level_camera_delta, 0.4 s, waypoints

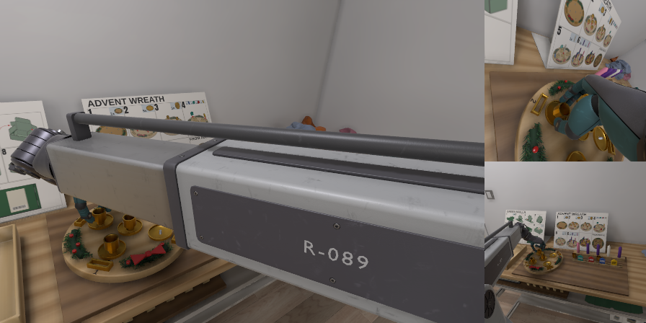R -305 422 536, 1 100 -1, 24 1 97, 32, tips 15 24 122, 24 71 123, 6 73 123, -8 29 64, -17 31 56. Base. Camera 493, 4 43 90, 100 -10 0

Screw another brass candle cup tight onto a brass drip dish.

R502500500500404501501t500499500i500503500m500499500r499501510l499500509 B500500500
